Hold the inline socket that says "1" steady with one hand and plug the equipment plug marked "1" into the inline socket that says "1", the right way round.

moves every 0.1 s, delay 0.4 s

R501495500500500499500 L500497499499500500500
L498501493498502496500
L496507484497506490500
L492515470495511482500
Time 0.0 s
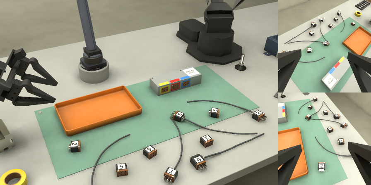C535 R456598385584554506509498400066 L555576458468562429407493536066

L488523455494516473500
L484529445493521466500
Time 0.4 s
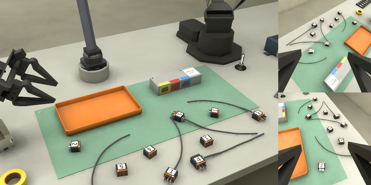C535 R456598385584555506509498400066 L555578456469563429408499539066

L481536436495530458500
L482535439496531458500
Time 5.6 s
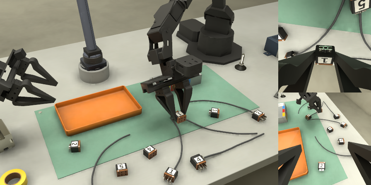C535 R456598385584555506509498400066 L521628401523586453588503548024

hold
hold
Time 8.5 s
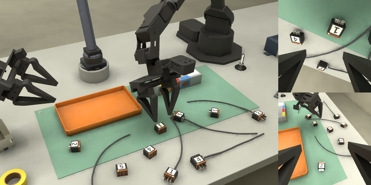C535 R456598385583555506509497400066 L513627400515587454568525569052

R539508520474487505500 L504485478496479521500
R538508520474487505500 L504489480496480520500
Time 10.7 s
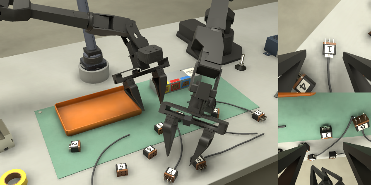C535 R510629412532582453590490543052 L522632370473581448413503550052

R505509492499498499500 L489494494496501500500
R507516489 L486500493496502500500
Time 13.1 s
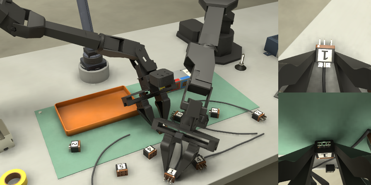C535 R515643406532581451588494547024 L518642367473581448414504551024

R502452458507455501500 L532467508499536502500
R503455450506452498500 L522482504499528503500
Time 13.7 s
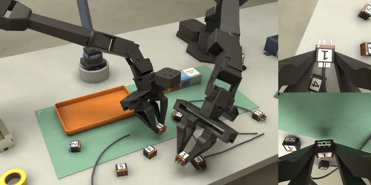C535 R514636398537587469565500576024 L526632372459583462438505578024

R513483453503455486500 L499490496
R513492462503461486500
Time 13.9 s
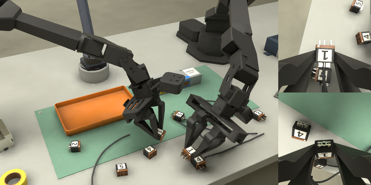C535 R514634391542589483540498592024 L529631373453583468448504585024

R514495470503468487500
R516497482502479491500
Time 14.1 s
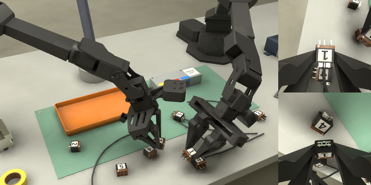C535 R514633383545589498512496599024 L529632373452583470451503587024

R518499491
R515498497
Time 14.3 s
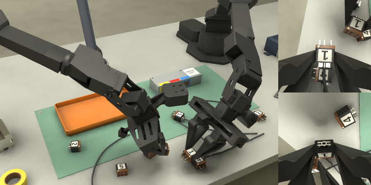C535 R516631375550586512485495599024 L529632373452583470451503587024

R511495500
hold
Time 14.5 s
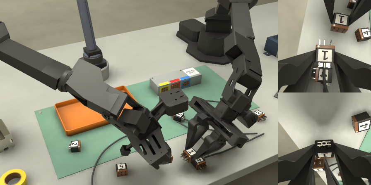C535 R517631371551584521469495595024 L529632373452583470451503587024

R505491501
L499491496
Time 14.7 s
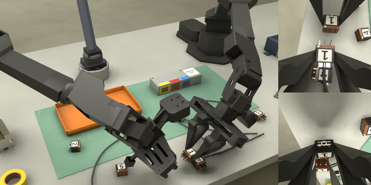C535 R519633368551581528457496590024 L529632373452583470451503587024

L496497498497501502500
L493503500
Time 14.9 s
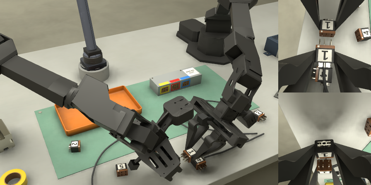C535 R521634368551581529456496590024 L529632373452583470451503587024

L492507500496500503500
L492508500496500503500
L493504499
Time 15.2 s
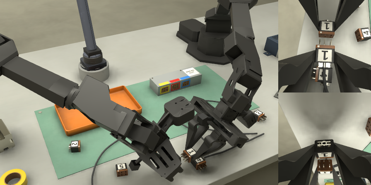C535 R521634367551581529456496590024 L529632373452583470451503587024

L496501499497500502500
hold
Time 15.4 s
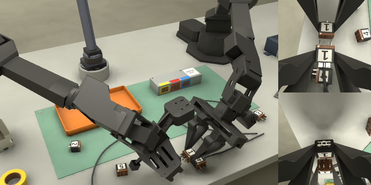C535 R521634367551581529456496590024 L529633373451582470452504587024

L498496499
hold
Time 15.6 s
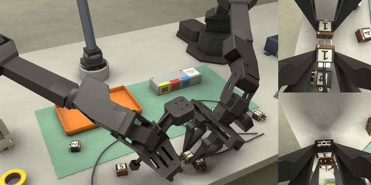C535 R521634368551581529456496590024 L528635373450581469452504587024

R504492501 L498494498
R502496502500500499500 L497492494498499500500
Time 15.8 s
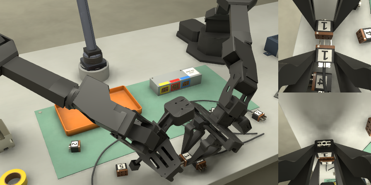C535 R521634368551581529456496590024 L527636373449580468452505587024

R501500503501500499500 L496490491497499499500
R501501504 L496489490
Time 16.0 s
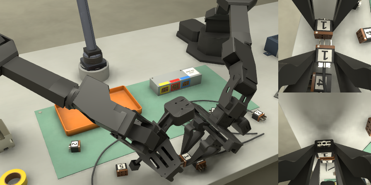C535 R521634368551581529456496590024 L527636373449580467452505587024

L496487491496499500500
R501498502
R502496502500500499500
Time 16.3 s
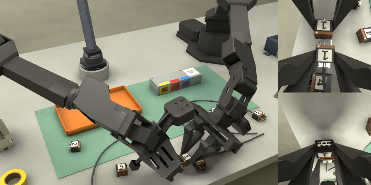C535 R521634368551581529456496590024 L527637373449580468452505587024

R502495501
hold
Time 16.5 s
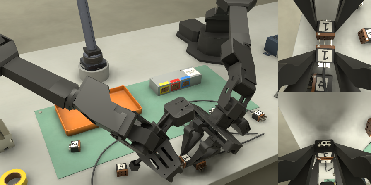C535 R521635368551581529456495590024 L527637372450580467451505587024

L497490496
L496494499499500502500
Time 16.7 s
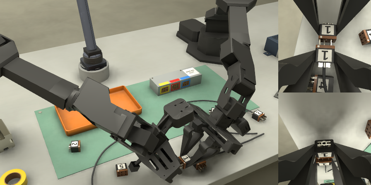C535 R520635368551581530456495590024 L527637372450580467451506587024

L494497502
L494498503500500502500
hold
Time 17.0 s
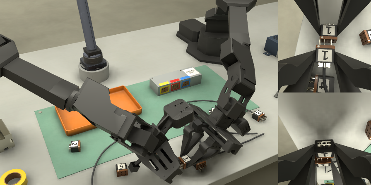C535 R520636368551581530456494590024 L527637372450580466451506587024

hold
hold
R506486509500499497500 L489485500497501502500
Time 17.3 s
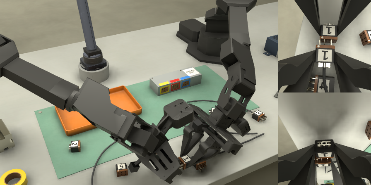C535 R520636368551581530456495590024 L526637372450580466451506587024

R510479516500497495500 L481477500496503502500
R512476521 L475474501495503503500
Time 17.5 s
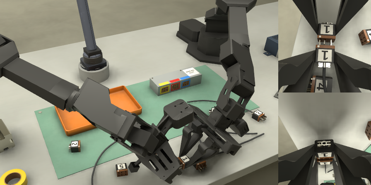C535 R520636368551581530456495590024 L526638372450580467450505587024

R513474525501496494500 L470472502495504503500
R513474527 L468471502494504504500
R514473527 L468471503
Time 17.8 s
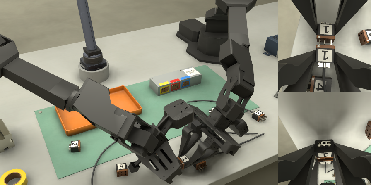C535 R520636368551581530456495590024 L526638372450580467450505587024

R514473527 L468470503
R514473526 L470471502
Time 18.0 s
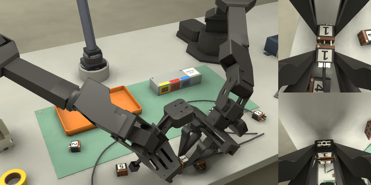C535 R520636369550581530456495590024 L525638373449580467451505587024

R512475519501497494500 L477473501495503503500
R510477511500498495500 L485475498496502502500
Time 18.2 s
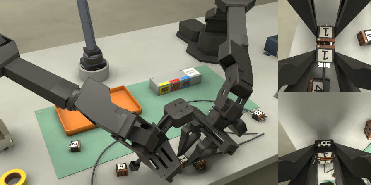C535 R520636369550581530456494589024 L525638373449580467451505587024

R508478506500499495500 L490477497496501502500
R507479502499500496500 L495478496496501501500
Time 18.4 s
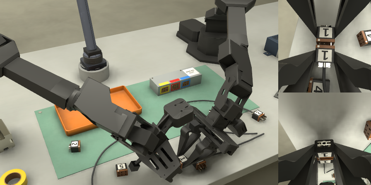C535 R520636369550581530455494589024 L525638373449580467451505587024

R507480501 L496479495
hold
hold
R506480501499500496512
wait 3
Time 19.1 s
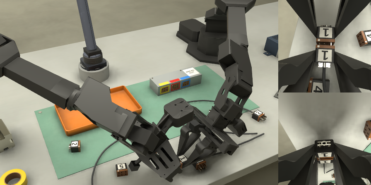C535 R520636369550581530456495589024 L525638373449580467451505587024

R503478498
R499473495499500495500
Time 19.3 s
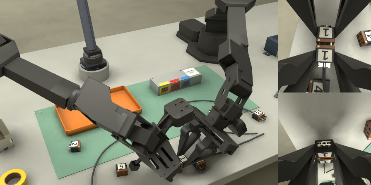C535 R520636369550581530456495589025 L525638373449580467451505587024

R494471492
R491469490
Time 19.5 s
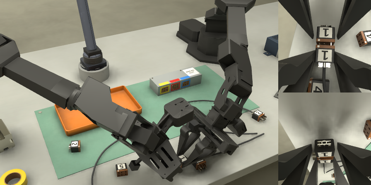C535 R520636369550581530455495589036 L525638373449580467451505587024

R493465490498501494500
hold
hold
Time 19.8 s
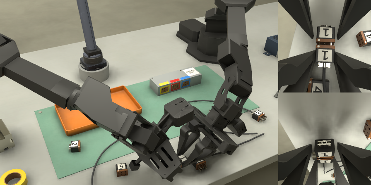C535 R520636369550581530455494589036 L525637373449580467451505587024

R503468497
hold
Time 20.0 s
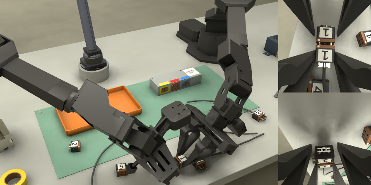C535 R518637368549582531455493589036 L525637373449580467451505587024

hold
R505468497497500494464
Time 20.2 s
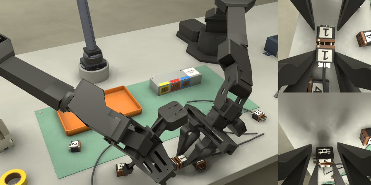C535 R517636367549582531455493589036 L525637373449580467451505587024

hold
hold
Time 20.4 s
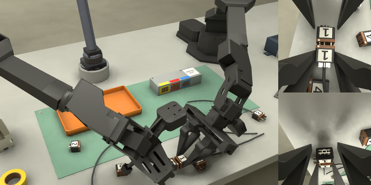C535 R516636367549582530456493589036 L525637373449580467451505587024

hold
hold
hold
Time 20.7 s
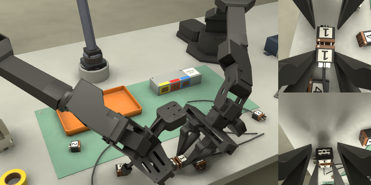C535 R516636367549582530456493589036 L525637373449580467451505587024

hold
hold
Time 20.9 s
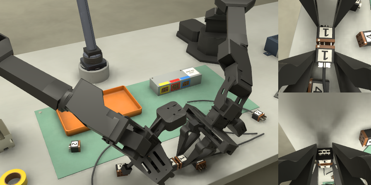C535 R516636367549582530456494589017 L525637373449580467451505587024

R508471506499499494500 L488478497496501502500
R511474515499498494500 L480475499495502503500
R514473523500497493500 L471472502495504504500
R516471531500496493500 L463470504494505505500
R518469537501495492500 L457468506
R519468541 L452466507494506506500
R520467543 L449465508
R520467543502495491500 L449463507494506507500
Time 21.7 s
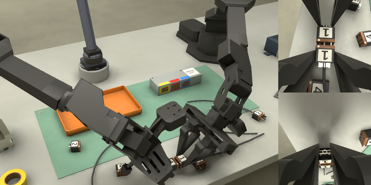C535 R516636367549582530455494589015 L524637373449580467451505587024

hold
R520466541
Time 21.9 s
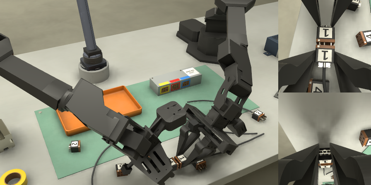C535 R516636367549582530455494589015 L524637373449580467452505588024

hold
hold
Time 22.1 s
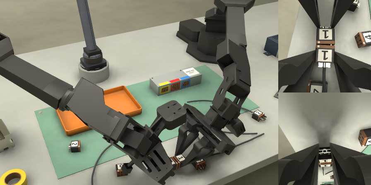C535 R517636368549582530455494589015 L523637373449580467452505588024

R516470529501496493500 L464469503494504505500
R512474517500498494500 L478474500495502503500
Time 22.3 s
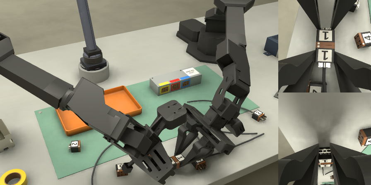C535 R517636368549582530455494589015 L523637373449579467452505588024

R507477504499499495500 L492479497496501502500
R503480494498501496500 L503482495497499501500
R505479497498500496500 L500481495496500501500
R507478501 L495480495
R507478503499499495500 L493480495
hold
R507478503499499495500
hold
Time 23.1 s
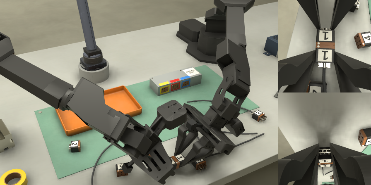C535 R517636368549582530455494589015 L523637373449579467452505588024

R507478503 L493480496496501502528
hold
hold
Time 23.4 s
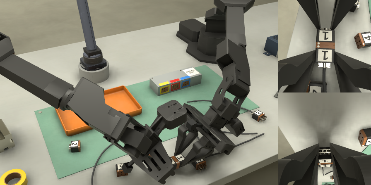C535 R517636368549582530455494589015 L523637373449580467452505587024

hold
hold
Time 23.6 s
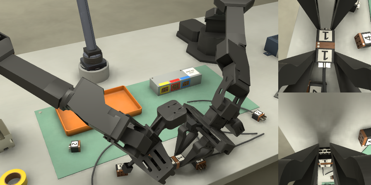C535 R517636368549582530455494589015 L523637373449580467452505587024

hold
L498479496
